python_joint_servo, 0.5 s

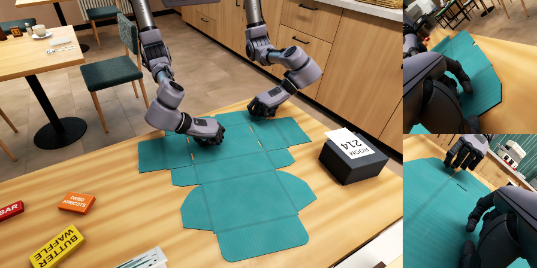R joints 34 -7 65 47 -92 -81, 563 -39 5, 1 28 -96, 1 96 28, 4, tips 16 33 108, 22 61 110, 5 43 75, -11 41 65, -27 37 60. L joints 16 6 95 56 -104 -74, 464 165 3, 0 -18 -98, 0 98 -18, 19, tips 15 -22 109, 23 -68 109, 5 -43 74, -11 -40 66, -27 -37 60. Torso joints 438. Base. Camera 1144 -178 567, -74 13 -66, 20 98 -4
right.servo_j([0.592, -0.129, 1.134, 0.820, -1.607, -1.407])
right.gripper.move(0.004)
right.move_thumb(0.016, 0.033, 0.108)
right.move_index(0.022, 0.061, 0.110)
right.move_middle(0.005, 0.043, 0.075)
right.move_ring(-0.011, 0.041, 0.065)
right.move_little(-0.027, 0.037, 0.060)
left.servo_j([0.273, 0.110, 1.661, 0.973, -1.807, -1.296])
left.gripper.move(0.019)
left.move_thumb(0.015, -0.022, 0.109)
left.move_index(0.023, -0.068, 0.109)
left.move_middle(0.005, -0.043, 0.074)
left.move_ring(-0.011, -0.040, 0.066)
left.move_little(-0.027, -0.037, 0.060)
torso.move(0.438)
base.move(0.000, 0.000, 0.000)

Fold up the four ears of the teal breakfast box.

right.servo_j([0.595, -0.112, 1.085, 0.863, -1.592, -1.445])
right.gripper.move(0.011)
right.move_thumb(0.011, 0.026, 0.110)
right.move_index(0.022, 0.061, 0.109)
right.move_middle(0.005, 0.043, 0.074)
left.servo_j([0.266, 0.261, 1.588, 1.421, -1.685, -1.311])
left.gripper.move(0.003)
left.move_thumb(0.016, -0.030, 0.107)
left.move_index(0.023, -0.067, 0.109)
left.move_middle(0.005, -0.043, 0.075)
left.move_little(-0.027, -0.037, 0.059)
torso.move(0.437)
